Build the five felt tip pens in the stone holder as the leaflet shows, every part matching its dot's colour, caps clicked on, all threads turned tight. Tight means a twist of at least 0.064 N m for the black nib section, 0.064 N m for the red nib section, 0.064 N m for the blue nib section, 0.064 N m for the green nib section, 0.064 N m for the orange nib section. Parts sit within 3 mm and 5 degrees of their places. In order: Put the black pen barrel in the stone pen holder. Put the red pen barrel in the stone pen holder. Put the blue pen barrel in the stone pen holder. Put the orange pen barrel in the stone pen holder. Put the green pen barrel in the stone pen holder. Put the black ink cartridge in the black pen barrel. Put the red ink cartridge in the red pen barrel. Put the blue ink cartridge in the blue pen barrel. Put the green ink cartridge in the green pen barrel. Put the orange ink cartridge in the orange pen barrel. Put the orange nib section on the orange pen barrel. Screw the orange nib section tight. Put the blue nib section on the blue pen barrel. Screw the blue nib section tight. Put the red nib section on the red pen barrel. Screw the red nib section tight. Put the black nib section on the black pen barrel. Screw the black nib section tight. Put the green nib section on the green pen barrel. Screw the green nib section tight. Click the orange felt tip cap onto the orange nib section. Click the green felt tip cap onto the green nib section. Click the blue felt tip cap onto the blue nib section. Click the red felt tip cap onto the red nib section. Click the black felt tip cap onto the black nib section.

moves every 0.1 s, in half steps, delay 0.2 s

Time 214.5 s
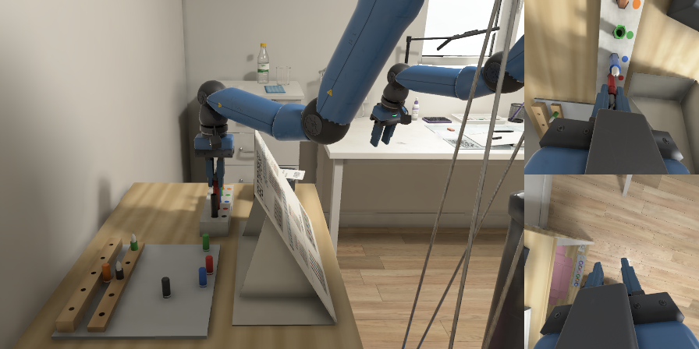C521 R597601588490595530590495544034e640532501 L473609516500600500599500484015e535552466

L503500499501614498500
L503500499501616498500
L503500499501614498500
L503500499501614498500
L503500499501606498510
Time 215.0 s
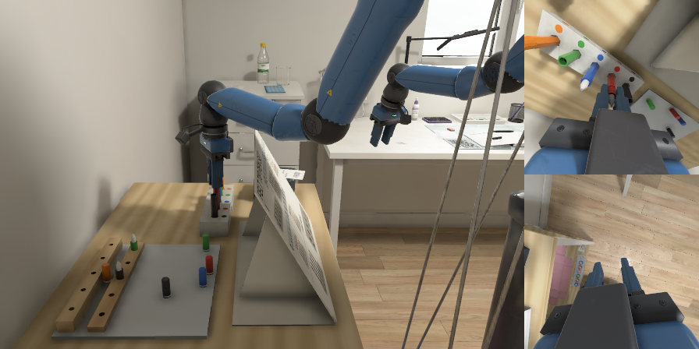C521 R597601588490595530590495544034e640532501 L473609517499600500520500402015e535552466

L503500499501566498508
L503500499501522498500
hold
hold
L500498500500500500500
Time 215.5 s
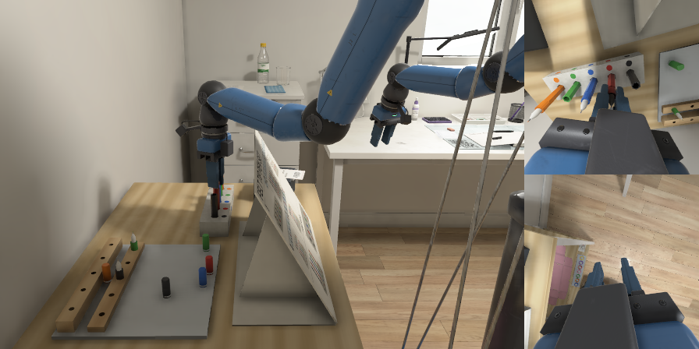C521 R597601588490595530590495544034e640532501 L473609517499600500459500409015e535553466

L500498500500492500500
L500498500500454500500
L500500500500412500500
L500500500500392500500
L500500500500390500500
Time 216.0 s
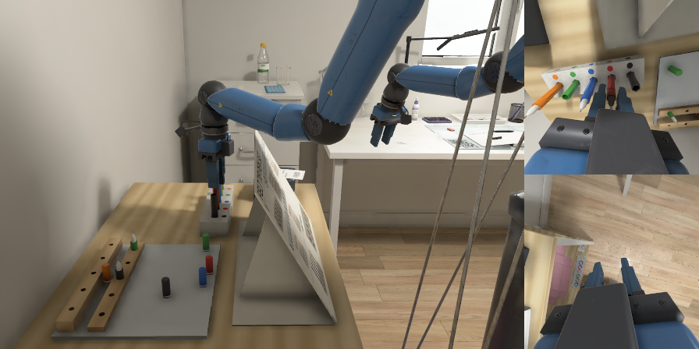C521 R597601588490595530590495544034e640532501 L473609517500600500473500404023e535553466

L500498500500390500500
L501498498500390500500
L501500498500390500500
L500500500500390500500
L500498500500390500500
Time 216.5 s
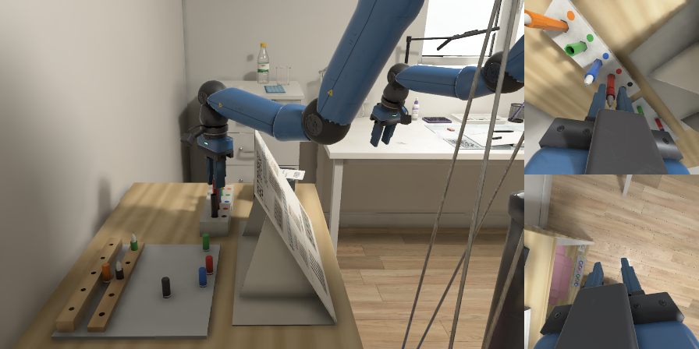C521 R597601588490595530590495544034e640532501 L473609517500600500570500429023e535553466

L500498500500390500500
L500500500500390500500
L500500500500394500484
L500500500501424498500
L501500498501460498500
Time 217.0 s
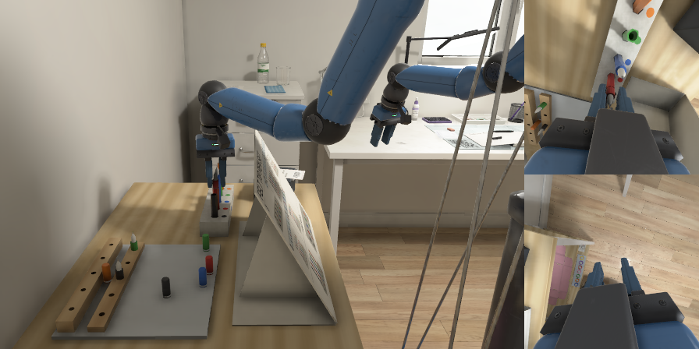C521 R597601588490595530590495544034e640532501 L473609517499600500593501536023e535553466

L501500498500484500500
hold
hold
hold
hold
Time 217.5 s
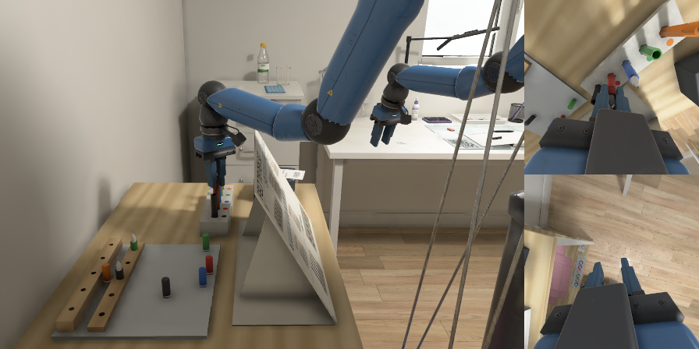C521 R597601588490595530590495544034e640532501 L473609517500600500580500560015e535553466

L500500500500548500500
L500500500500598500500
L500500500500614500500
L500500500500614500500
L500500500500614500500
L500500500500614500500
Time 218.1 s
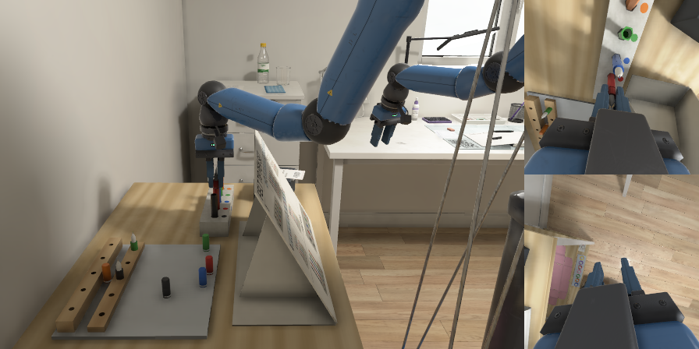C521 R597601588490595530590495544034e640532501 L473609516500600500599500484015e535553466

L502500501500614500500
L502500501500616500500
L503500499501616498500
L503500499501614498500
L503500499501614498500
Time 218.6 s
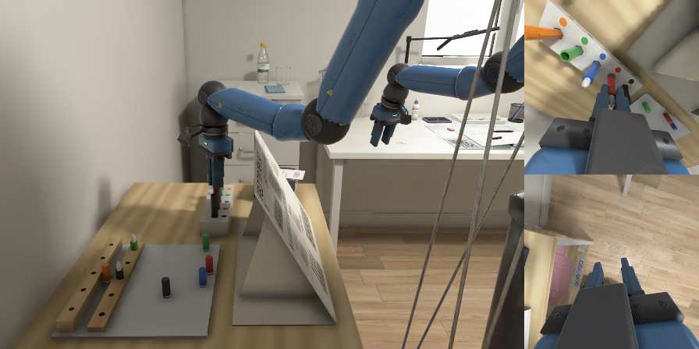C521 R597601588490595530590495544034e640532501 L473609517499600500531500405015e535553466

L503500499501606498510
L503500499501566498508
hold
hold
L500498500500492500500
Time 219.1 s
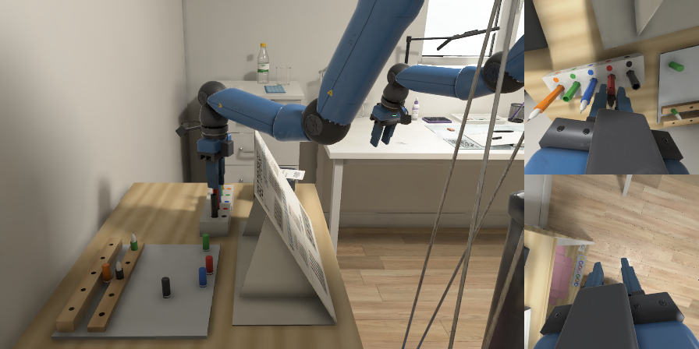C521 R597601588490595530590495543034e640532501 L473609517500600500459500409023e535553466

L498498499500454500500
L500498500500412500500
L500500500500392500500
L500500500500390500500
L500500500500390500500
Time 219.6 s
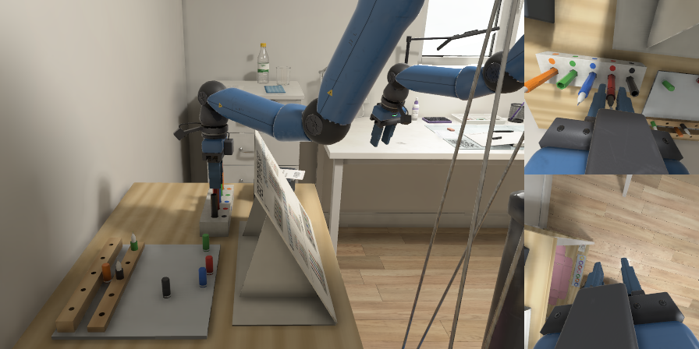C521 R597601588490595530590495544034e640532501 L473609517500600500514500401023e535553466

L500498500500390500500
L500498500500390500500
L500500500500390500500
L501500498500390500500
L501500498500390500500
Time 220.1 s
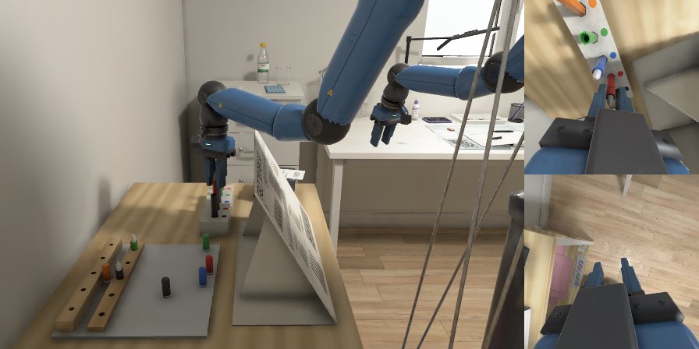C521 R597601588490595530590495544034e640532501 L473609517500600500589500454023e535553466

L500500500500390500500
L500498500501396498484
L500498500501424498500
L500500500500458500500
L500500500500484500500
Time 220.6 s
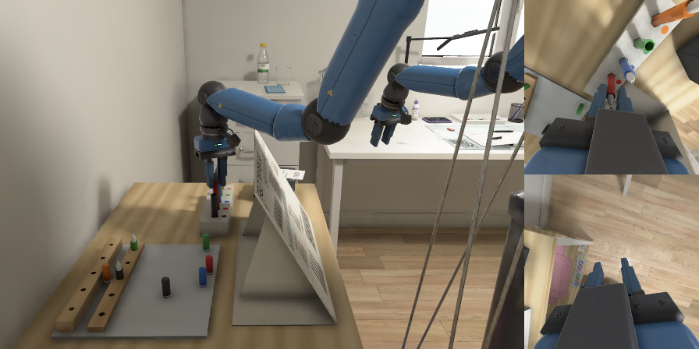C521 R597601588490595530590495544034e640532501 L473609517500600500587500550023e535553466

L501500498500496500500
hold
hold
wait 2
L500500500500548500500
L500500500500598500500
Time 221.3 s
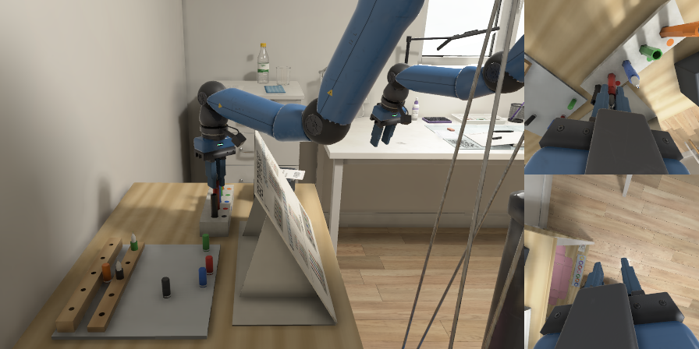C521 R597601588490595530590495544034e640532501 L473609516500600500580500560015e535553466

L500500500500614500500
L502500501500614500500
L502500501500614500500
L502500501500616500500
L503500499500616500500
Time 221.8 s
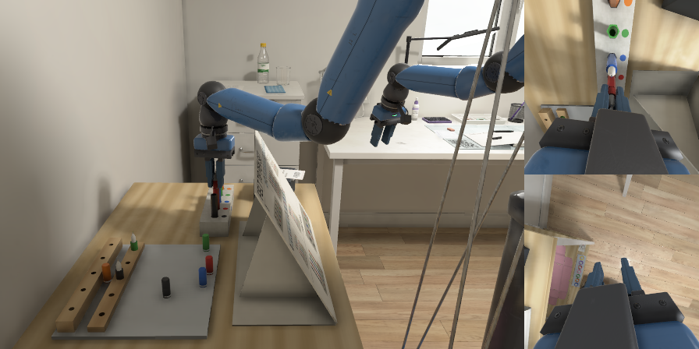C521 R597601588490595530590495544034e640532501 L473609516500600500593500464015e535552466

L503500499501614498500
L503500499501614498500
L503500499501616498500
L503500499501616498500
L503500499501606498510
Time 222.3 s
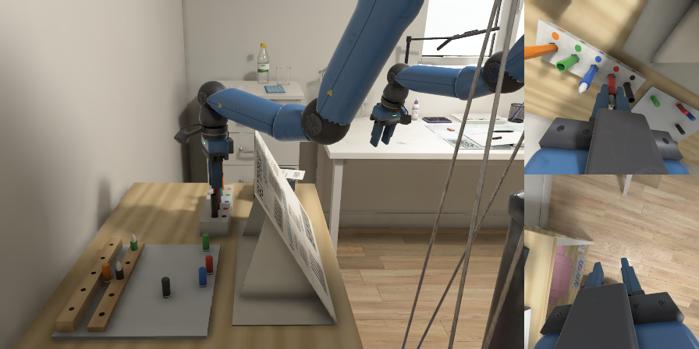C521 R597601588490595530590495544034e640532501 L473609517500600500520500402015e535553466

L503500499500566500508
hold
hold
L500498500
hold
